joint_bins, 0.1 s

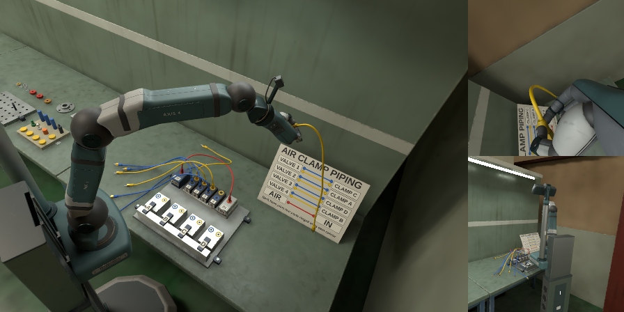R joints 25 9 76 46 102, 646 -238 623, 87 25 -43, -1 -86 -51, 2, tips 19 33 108, 19 54 109, 7 46 63. Torso joints 700. Base. Camera 44 -645 1156, 48 53 -70, 79 -60 9

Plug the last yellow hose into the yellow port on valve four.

132 129 137 119 129 0 128 128 128 128 128 128 128 128 128 128 128 128 128
